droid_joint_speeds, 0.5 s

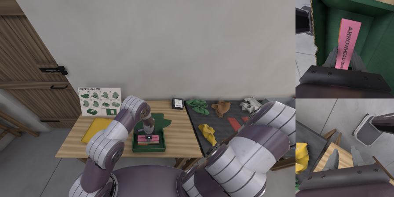R joints 56 11 34 128 0 8 -101, 194 -383 149, -1 1 -100, -71 70 1, 40. L joints -32 42 22 98 0 18 -58, 384 -14 78, 0 0 -100, 100 0 0, 44. Torso joints 770. Base. Camera 25 -3 851, 73 -1 -69, -1 -100 0

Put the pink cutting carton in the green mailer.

[0.00, 0.00, 0.00, 0.00, 0.00, 0.00, 0.00, 0.57, 0.00, 0.06, 0.01, -0.04, 0.00, -0.02, 0.00, 0.33, 0.000, 0.000, 0.000, 0.000]
